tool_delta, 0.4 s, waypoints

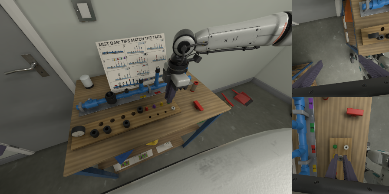R 113 371 315, 0 100 0, 24 0 -97, 18. L -444 275 39, 0 100 0, 95 0 31, 128. Base. Head -18 49. Camera 465, 0 75 66, 100 0 0

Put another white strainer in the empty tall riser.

R556393399500500500482 L500500500
